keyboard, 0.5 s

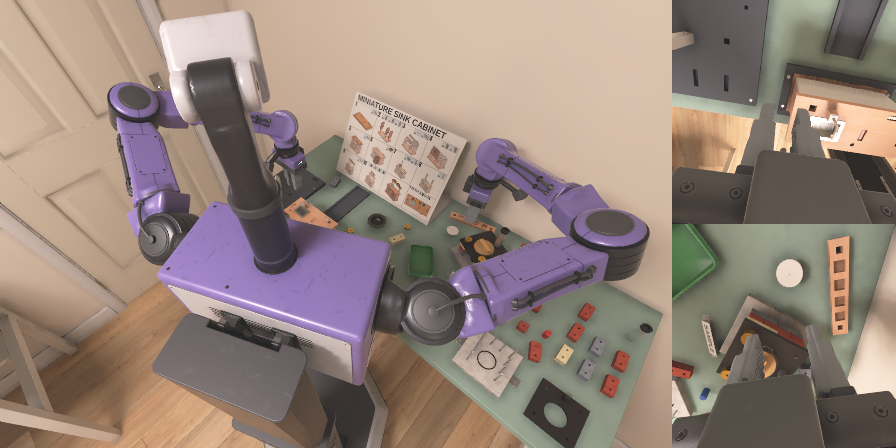R 357 738 619, 0 100 -1, 53 0 85, 43. L -168 721 752, 0 100 0, 72 0 -69, 20. Base. Camera 865, -4 78 63, 100 5 0

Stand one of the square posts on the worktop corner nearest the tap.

L> a64 f24 w90 k1 q1 z6
